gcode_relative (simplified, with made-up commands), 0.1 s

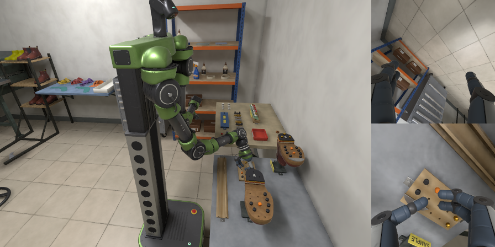R 488 65 823, -1 0 -100, -71 70 0, 17, tips 0 -17 130, 12 17 130, -12 16 131. L 83 565 884, -2 48 -88, -70 -63 -33, 126, tips 0 75 145, 12 -74 147, -12 -74 147. Base. Camera 306 -954 1703, -16 86 -48, 99 16 -3

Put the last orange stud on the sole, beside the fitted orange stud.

T1 G91 G1 X-0.7 Y2.0 Z-6.6 A0.0 B0.0 C0.0 S16.9
